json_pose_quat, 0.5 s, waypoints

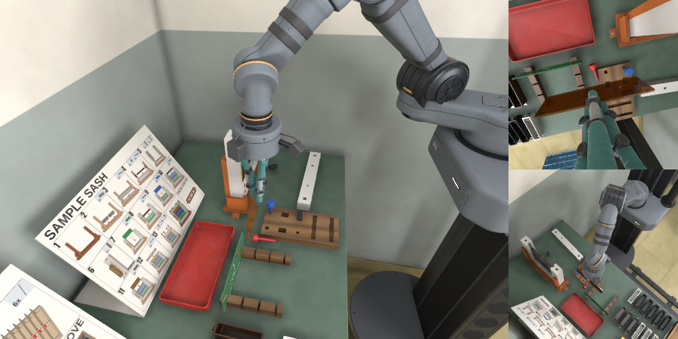R 564 94 968, 1 0 -100, 45 -89 0, 9. Base. Camera 478 600 1468, 14 -76 -64, -99 -15 -3
{"arm": {"position": [0.564, 0.094, 0.968], "rotation": [0.000, 0.973, 0.229, 0.007], "gripper": 0.009}, "base": [0.000, 0.000, 0.000]}

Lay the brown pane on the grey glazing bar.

{"arm": {"position": [0.557, -0.062, 1.087], "rotation": [-0.001, 0.974, 0.225, 0.003], "gripper": 0.000}}
